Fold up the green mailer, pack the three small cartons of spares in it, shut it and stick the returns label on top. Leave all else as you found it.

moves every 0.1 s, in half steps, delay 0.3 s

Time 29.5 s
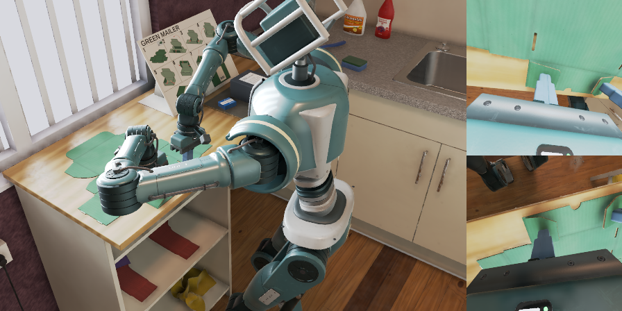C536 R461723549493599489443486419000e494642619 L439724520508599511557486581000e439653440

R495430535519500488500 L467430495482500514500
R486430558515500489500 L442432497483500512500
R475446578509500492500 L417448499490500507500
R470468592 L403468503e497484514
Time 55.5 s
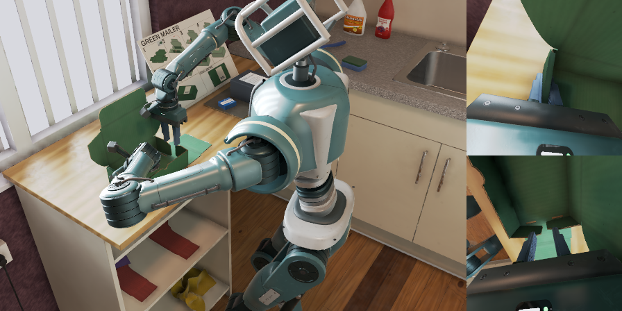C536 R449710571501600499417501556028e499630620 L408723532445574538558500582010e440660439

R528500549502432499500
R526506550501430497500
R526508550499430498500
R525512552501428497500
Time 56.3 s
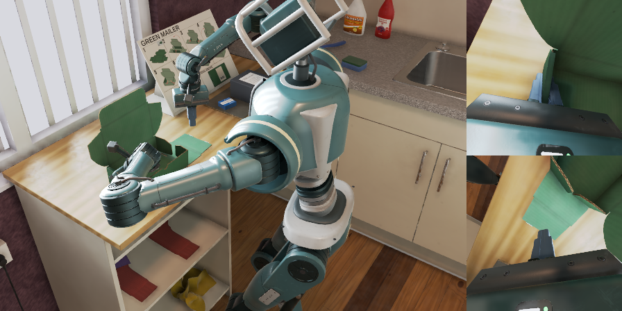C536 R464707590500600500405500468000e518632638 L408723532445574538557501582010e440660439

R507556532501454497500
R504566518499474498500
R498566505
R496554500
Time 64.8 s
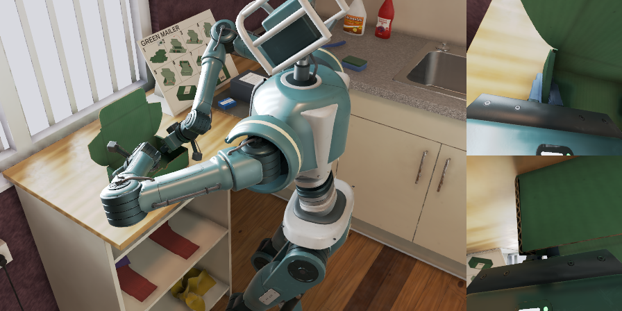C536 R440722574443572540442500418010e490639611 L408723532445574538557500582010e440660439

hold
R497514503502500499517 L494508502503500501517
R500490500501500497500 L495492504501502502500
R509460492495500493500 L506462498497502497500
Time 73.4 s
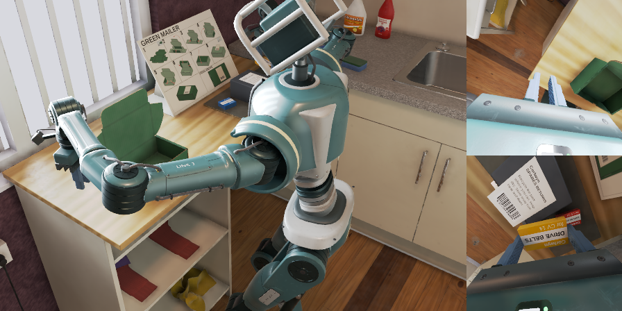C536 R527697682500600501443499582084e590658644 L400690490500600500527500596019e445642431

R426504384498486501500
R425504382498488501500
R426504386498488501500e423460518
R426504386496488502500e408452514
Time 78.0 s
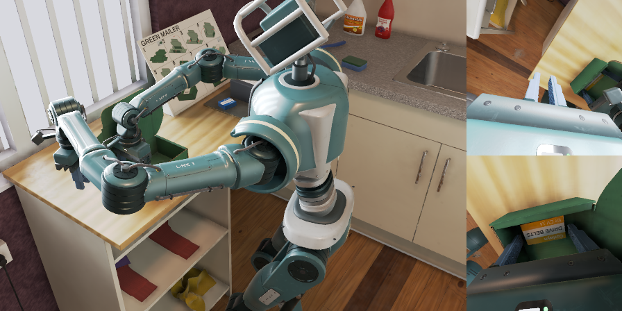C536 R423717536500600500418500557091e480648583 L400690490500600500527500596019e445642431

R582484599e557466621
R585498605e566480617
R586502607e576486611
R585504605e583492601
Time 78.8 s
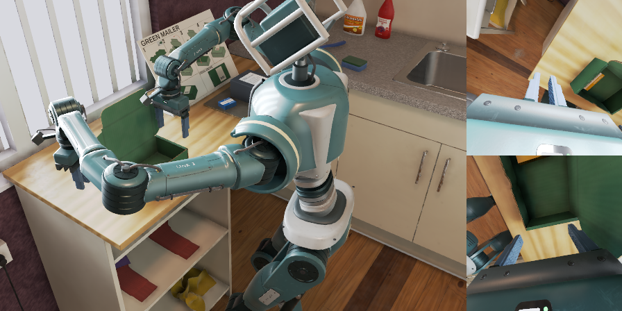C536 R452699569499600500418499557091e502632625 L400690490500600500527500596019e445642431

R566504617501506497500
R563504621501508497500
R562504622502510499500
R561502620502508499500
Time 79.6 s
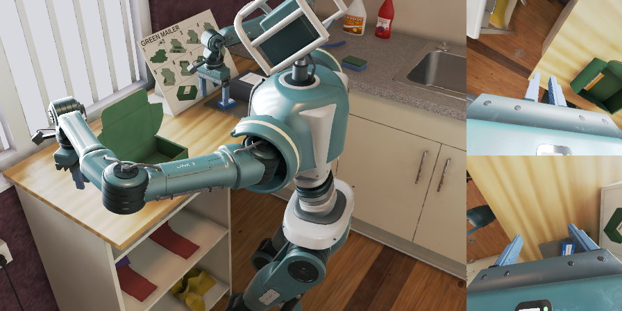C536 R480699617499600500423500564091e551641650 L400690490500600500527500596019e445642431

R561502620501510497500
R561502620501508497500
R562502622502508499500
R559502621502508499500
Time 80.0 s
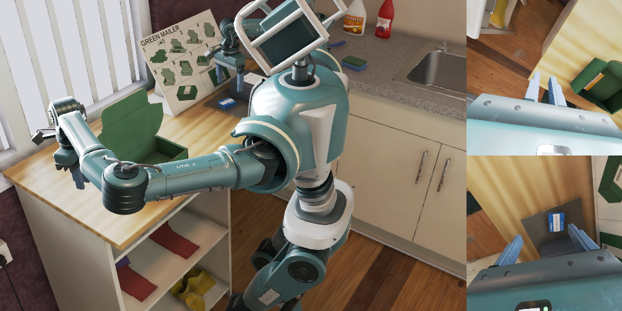C536 R495699646499600499428500569091e571647650 L400690490500600500527500596019e445643431

R559502621502510499500
R558502619502510499500
R561506620502510499500
R556514613502508499500
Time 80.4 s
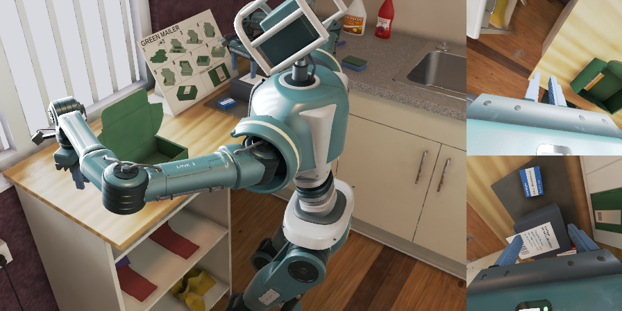C536 R508699673500600499432500574091e579652648 L400690490500600500527500596019e445643431

R540534581502506499500
R521552548e481496502
R508554523e488498503
R501540506e494502502
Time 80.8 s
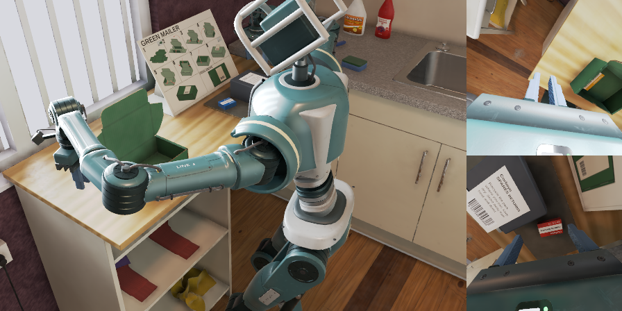C536 R521701699500600499438500578091e577651649 L400690490500600500527500596019e445643431

R500522500e498502501
hold
R498500501
hold
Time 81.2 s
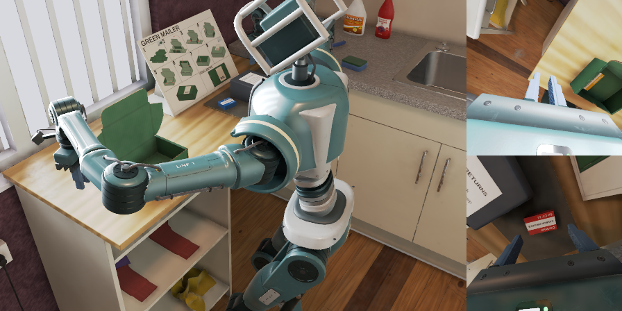C536 R524712705500600500439500579091e574651650 L400690490500600500527500596019e445642431

R499504498
R498520490500496500500
R498538481500494500500
R499550487
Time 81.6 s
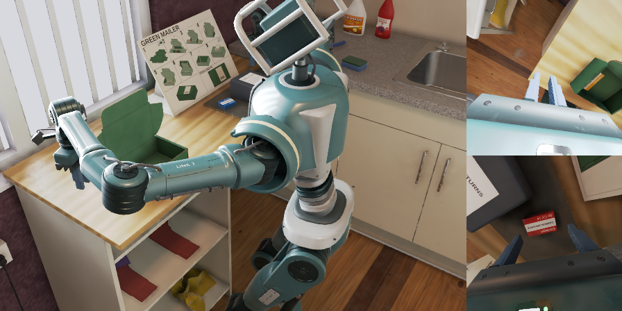C536 R524713705500600500439500579091e574651650 L400690490500600500527500596019e445642431

R500550496
R500530500
R500508500
hold
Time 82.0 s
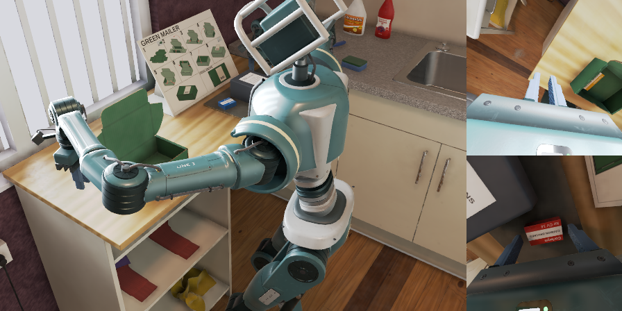C536 R523721702500600500437500577091e575653649 L400690490500600500527500596019e445642431

R500500500500500500497
hold
hold
R500500500500500500497
hold
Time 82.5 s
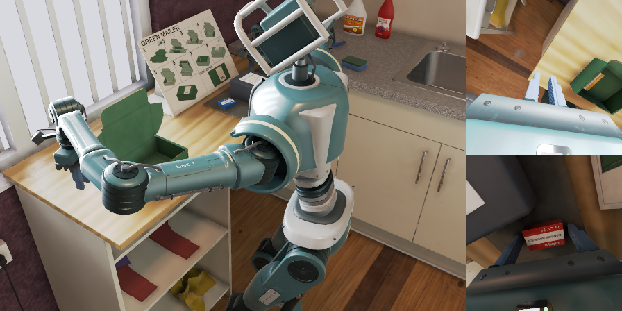C536 R523724702500600500437500577091e574653650 L400690490500600500527500596019e445642431

R500500500500500500497
hold
R500500500500500500497
hold
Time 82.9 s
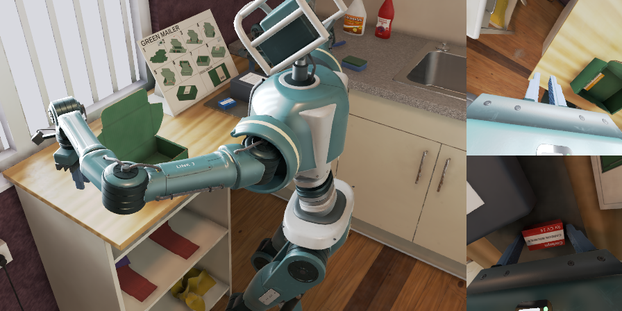C536 R523724703500600500437500577085e574653650 L400690490500600500527500596019e445642431

R500500500500500500497
hold
R500500500500500500497
hold
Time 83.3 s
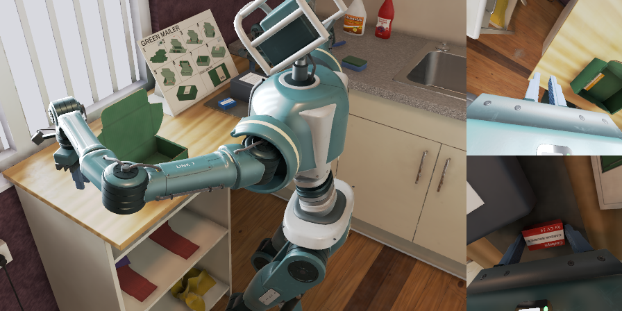C536 R523724703500600500437500577079e574653650 L400690490500600500527500596019e445642431

R500500500500500500497
hold
R500500500500500500497
hold
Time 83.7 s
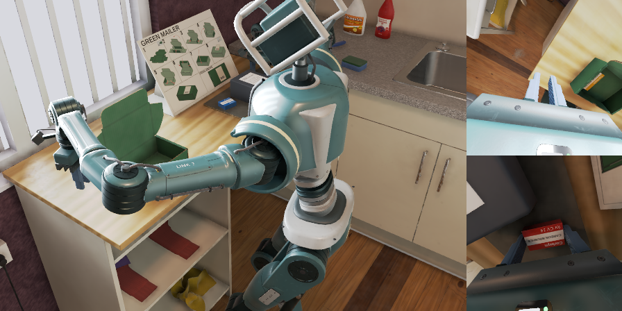C536 R523724703500600500437500577073e574653650 L400690490500600500527500596019e445642431

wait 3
R500464500
R499424498
R495396489
R487390475
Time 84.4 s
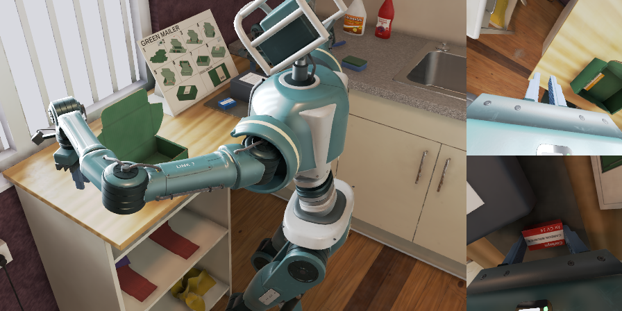C536 R523724702500600500437500577069e574653650 L400690490500600500527500596019e445642431

R470418441500496500500
R453458407499492498500
R441482390499490498500
R439498385500492500500
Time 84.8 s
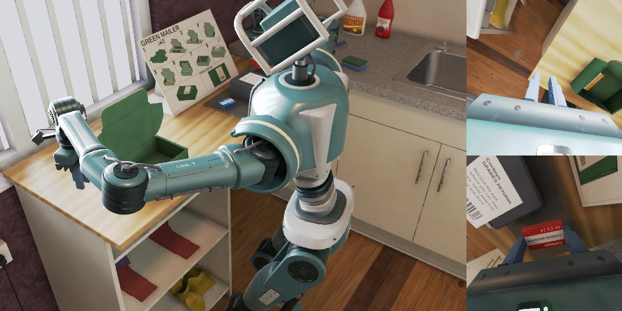C536 R521701698499600500437499577069e577651649 L400690490500600500527500596019e445642431

R441504384498492501500
R440504382498492501500
R438504383497492499500e466480508
R437504381497492499500e456472508
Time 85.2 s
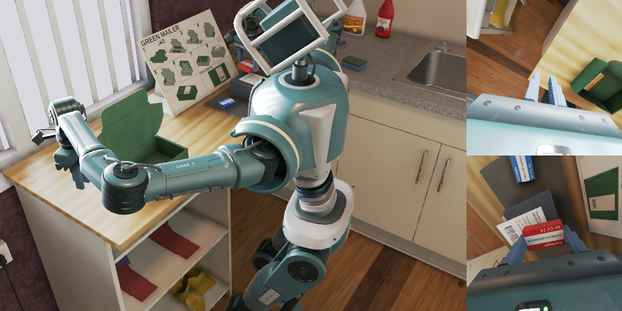C536 R509697674500600501432499573069e579652648 L400690490500600500527500596019e445642431

R439504385498492501500e445470509
R441504384498492501500
R440502382498492501500
R441502384498492501500
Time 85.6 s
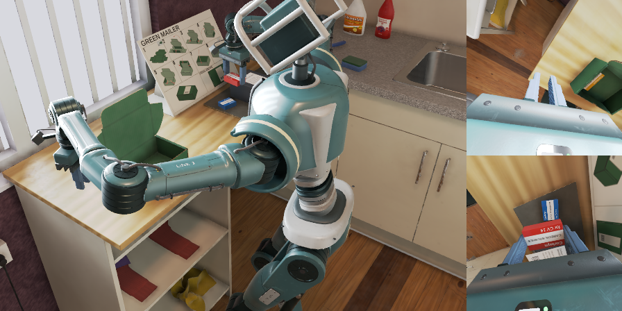C536 R496698649500600501427500569069e573648650 L400690490500600500527500596019e445642431

R438504383498492501500
R438504383498492501500e395464484
R440502382498492501500e390464473
R441502384500492500500e389470465
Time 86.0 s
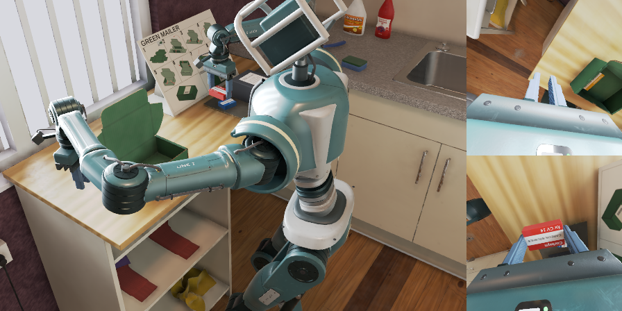C536 R485698626500600501424500565069e556642651 L400690490500600500527500596019e445642431

R435502386500492500500e387478455
R431502391498494501500e388484444
R426504395e393490433
R420504395
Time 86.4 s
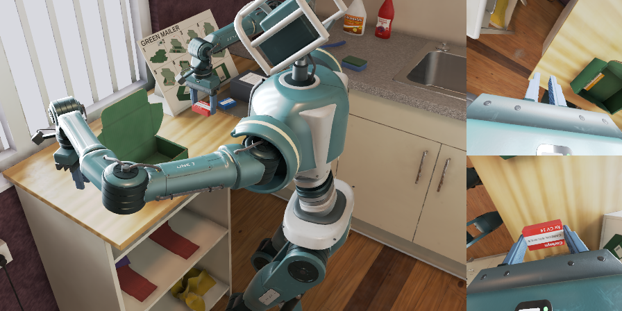C536 R471699597500600501419500559069e531634645 L400690490500600500527500596019e445642431

R418504396
R417506399
R418506401
R420508406
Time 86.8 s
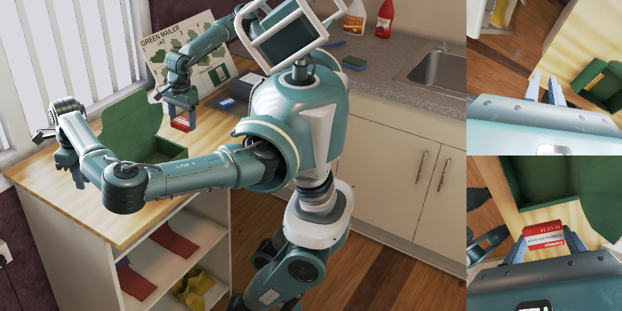C536 R454700573501600500418500557069e507632630 L400690490500600500527500596019e445642431

R432518425
R449528448
R468536477
R484536498
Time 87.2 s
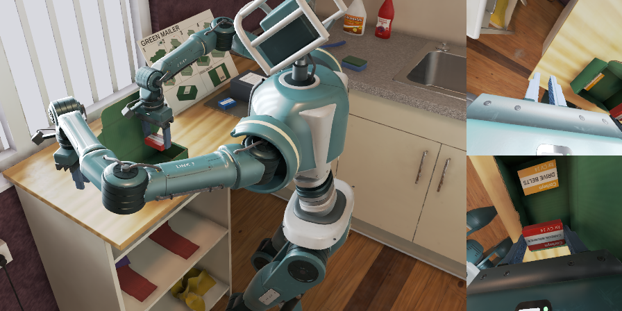C536 R437702552501600500418500557069e489635608 L400690490500600500527500596019e445642431

R493522505
hold
hold
hold
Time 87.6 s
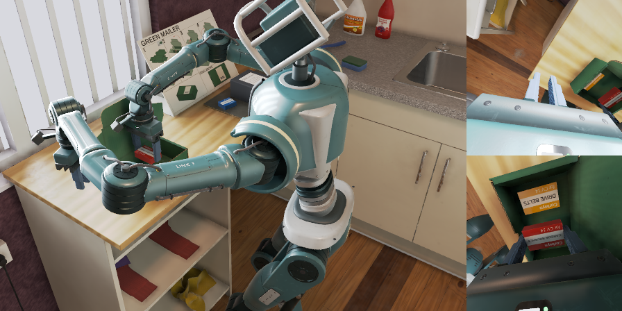C536 R432709547500600500418500558069e484641599 L400690490500600500527500596019e445642431

hold
R501520502
R503542501
R503554501e497518497
R500558500e496524495
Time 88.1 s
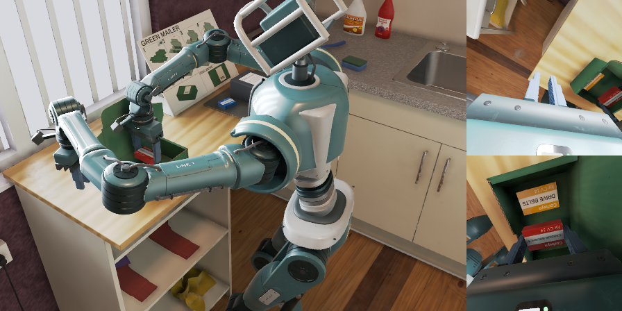C536 R431710547500600500418500558069e484641599 L400690490500600500527500596019e445642431

R500546500
R500532500
R498516501
R500510500500500500509
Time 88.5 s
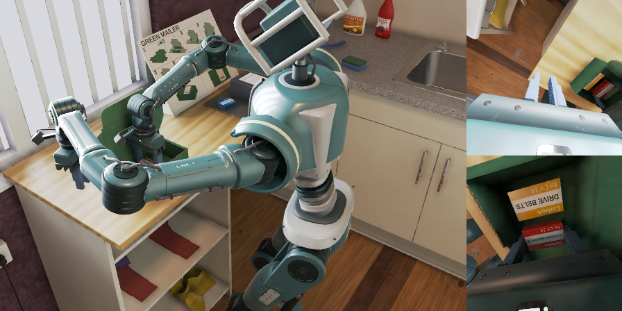C536 R432722547500600500418500557069e483646599 L400690490500600500527500596019e445642431

hold
R500502500
hold
hold
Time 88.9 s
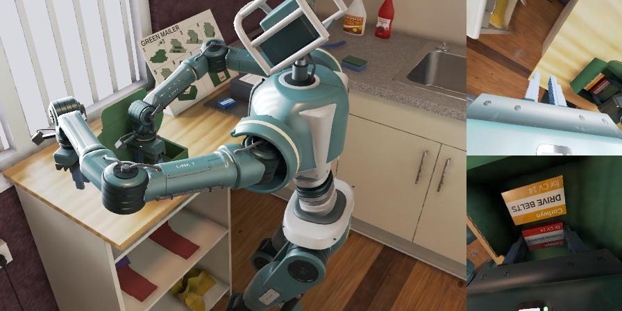C536 R432725547500600500418500558074e483649598 L400690490500600500527500596019e445642431

hold
R500462500
R503424501
R511396506
R526388515
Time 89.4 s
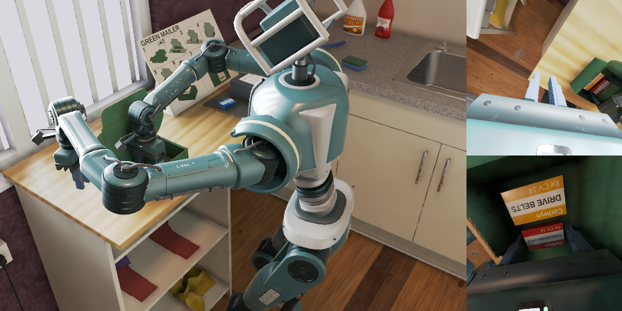C536 R432725547500600500418500557078e483649598 L400690490500600500527500596019e445642431

R550418546
R571458578
R582484598e572476602
R584498603e582484599
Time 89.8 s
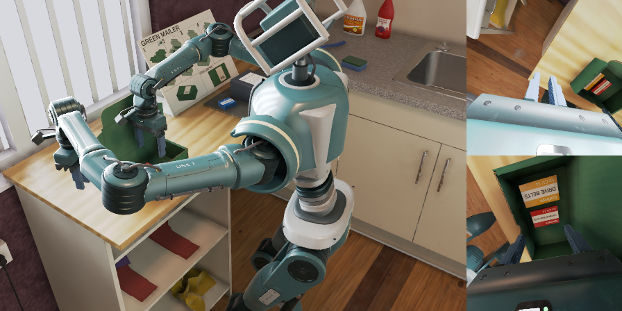C536 R436702550499600500418500557078e486637602 L400690490500600500527500596019e445642431

R584502603
R582504604499500498487
R574504610501504497500
R565504615501508497500
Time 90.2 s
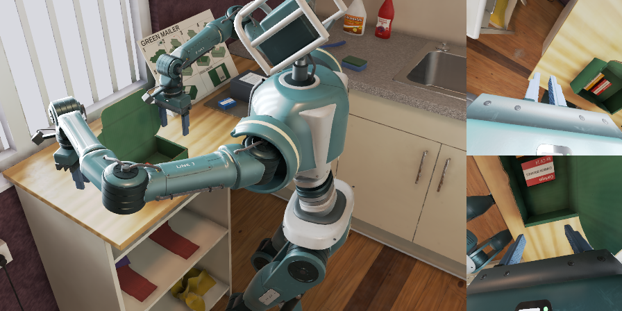C536 R453699571499600500418500558078e501631624 L400690490500600500527500596019e445642431

R558504619502510499500e609514555
R553504623500514500500e611514544
R550502620499514498500
R549502623501514497500
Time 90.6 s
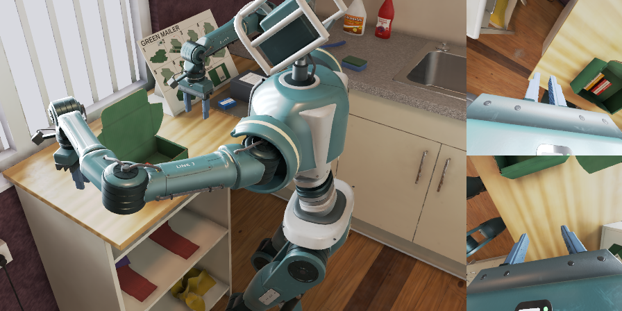C536 R469699596500600500421500561065e524634641 L400690490500600500527500596019e445642431

R547502623502514499500
R548504621502514499500
R549508623502516499500
R545516613499516498500
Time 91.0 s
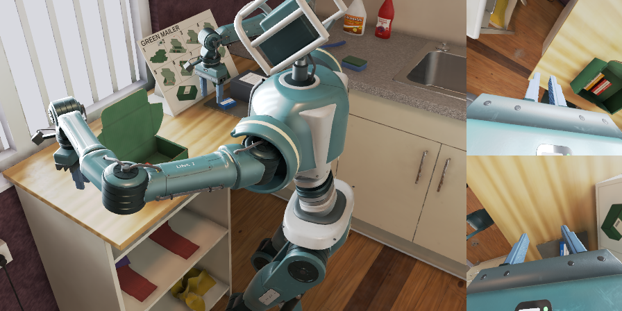C536 R479699623500600499428500569065e547639650 L400690490500600500527500596019e445642431

R531536580
R517554545502502499500
R505552517e506502499
R502542504e500498500
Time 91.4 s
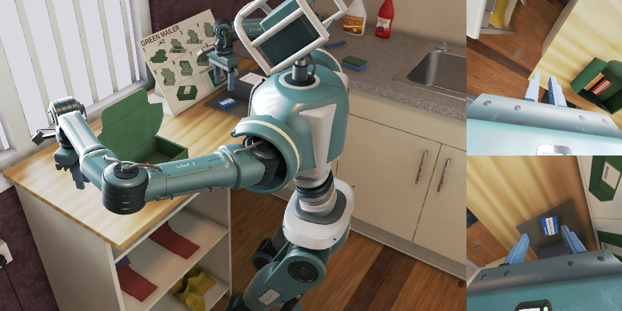C536 R489702648500600499436501577065e563646651 L400690490500600500527500596019e445642431

R497522499e498502501
R499508498
hold
hold
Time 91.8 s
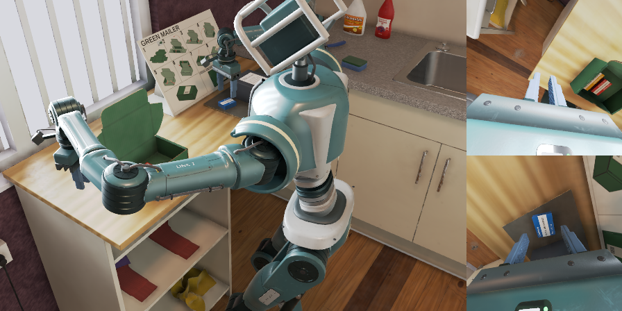C536 R491712652500600500436500577065e565647651 L400690490500600500527500596019e445642431

R500520500500502500500
R500542500
R500546500
R500538500
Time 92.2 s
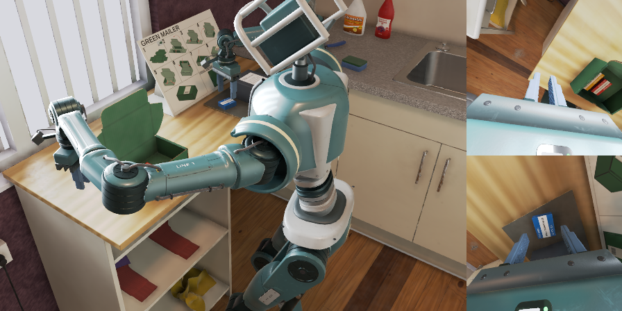C536 R490713652500600500436500577065e565648651 L400690490500600500527500596019e445642431

R500526500
R500516500
R500508500
hold
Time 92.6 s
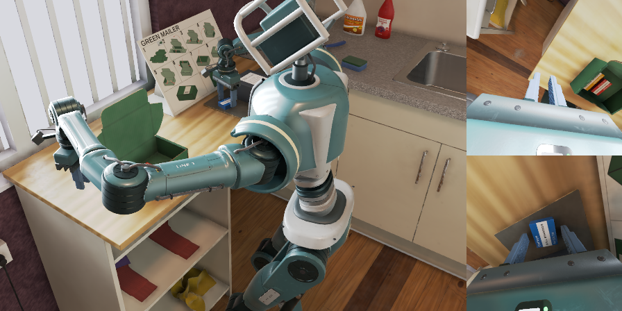C536 R490722652500600500436500577065e564649651 L400690490500600500527500596019e445642431

hold
R500500500500500500497
hold
R500500500500500500497
hold
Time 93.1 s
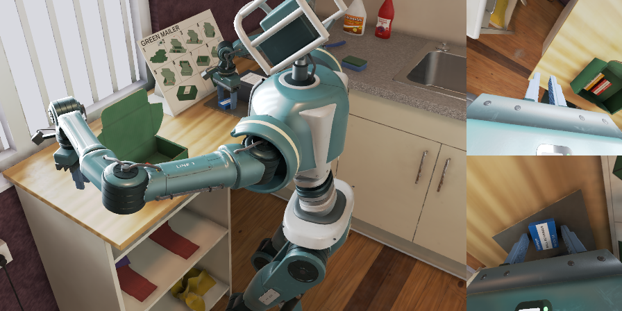C536 R490724652500600500436500577065e563650651 L400690490500600500527500596019e445642431

R500500500500500500497
hold
R500500500500500500497
hold
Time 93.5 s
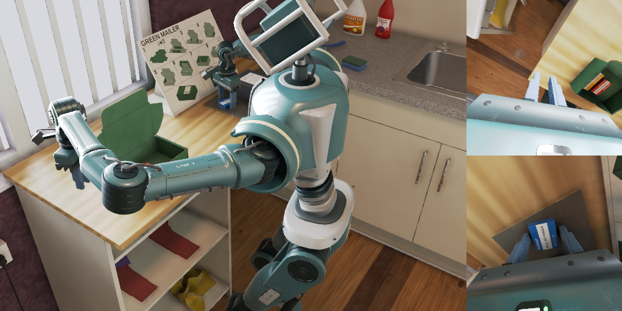C536 R490724652500600500436500577059e563650651 L400690490500600500527500596019e445642431

R500500500500500500497
hold
R500500500500500500497
hold
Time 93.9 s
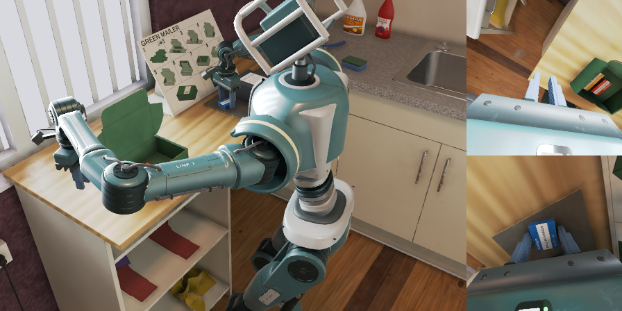C536 R490724652500600500436500577053e563650651 L400690490500600500527500596019e445642431

R500500500500500500497
hold
R500500500500500500497
hold
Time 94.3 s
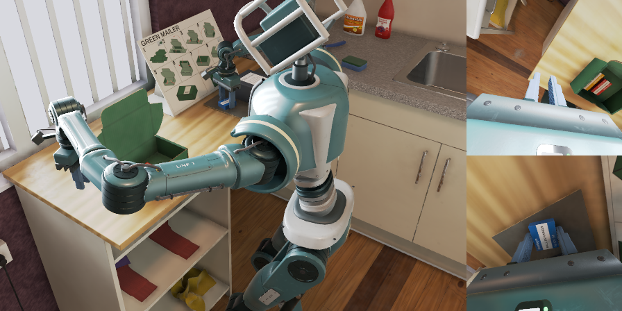C536 R490724652500600500436500577047e563650651 L400690490500600500527500596019e445642431

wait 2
R500464500
R499426498
R496398491
R492392477
R477416442500494500500e478470499
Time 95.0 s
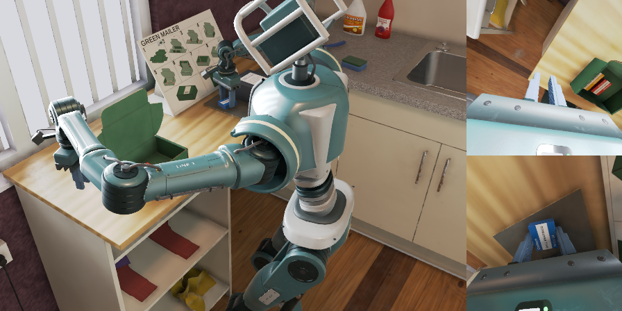C536 R491723652500600500436500577045e564649651 L400690490500600500527500596019e445642431

R461452406500486500500e456464499
R457482390500484500500
R454498385500486500500
R453506383499486498500
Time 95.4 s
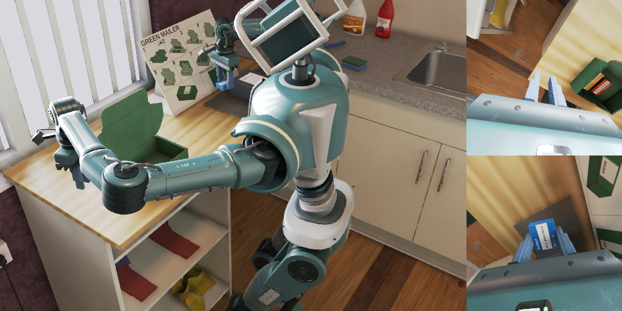C536 R488700645499600500435500576045e563645651 L400690490500600500527500596019e445642431

R453506383499486498500e408472483
R453504383498486501500e406472475
R452504384498486501500e402476466
R446504386498486501500e395480454
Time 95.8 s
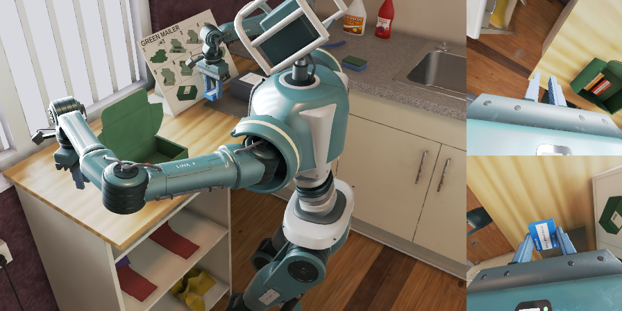C536 R480698623500600500428500569045e547639649 L400690490500600500527500596019e445642431

R441504390501490502500
R432506394501494502500
R425506397498498501500
R420506402
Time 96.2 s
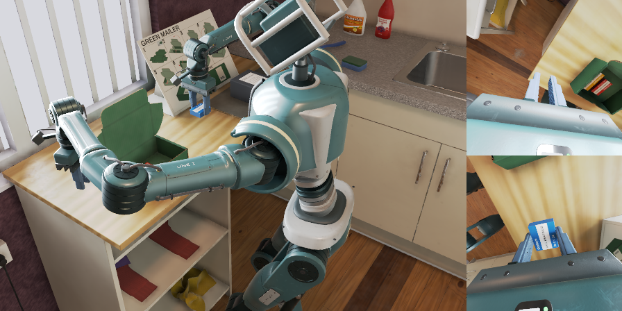C536 R468699594501600500420500559045e524633641 L400690490500600500527500596019e445643431

R422510405e418506416
R433520427e435512426
R451530452e455520446
R472536480e475522472
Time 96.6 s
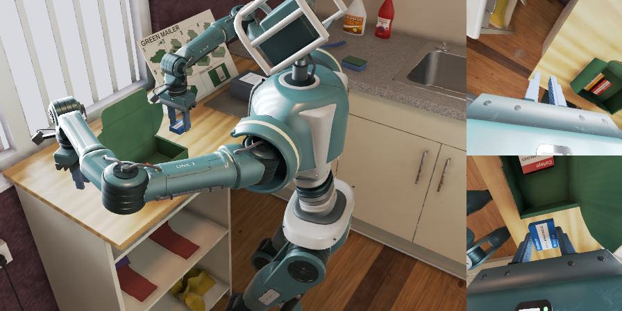C536 R452700571501600500418500557045e502633625 L400690490500600500527500596019e445642431

R487534499
R495520504
hold
R499500503
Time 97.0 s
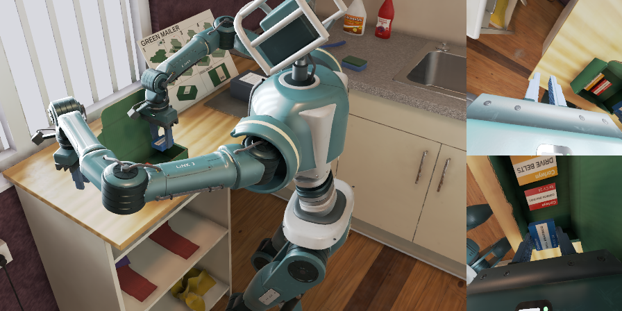C536 R441706559501600500418500557045e491636612 L400690490500600500527500596019e445642431

hold
hold
R500500500
R502512499
R502532499
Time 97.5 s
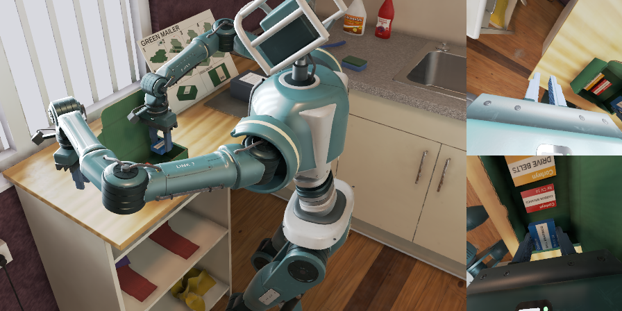C536 R441709559500600500418500557045e491638613 L400690490500600500527500596019e445642431

R502550499
R499558498
R500552500
R500538500
